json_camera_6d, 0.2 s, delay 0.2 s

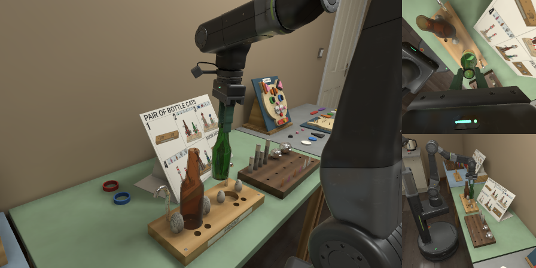R 65 -23 688, -6 94 35, -29 -35 89, 28. Base. Camera 483, 5 -94 -35
{"arm": {"position": [0.065, -0.023, 0.688], "rotation": [-0.956, 0.049, -0.288, -0.286, -0.347, 0.893], "gripper": 0.028}, "base": [0.000, 0.000, 0.000]}

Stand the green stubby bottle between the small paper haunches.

{"arm": {"position": [0.101, -0.010, 0.706], "rotation": [-0.957, 0.055, -0.286, -0.287, -0.347, 0.893], "gripper": 0.000}, "base": [0.000, 0.000, 0.000]}
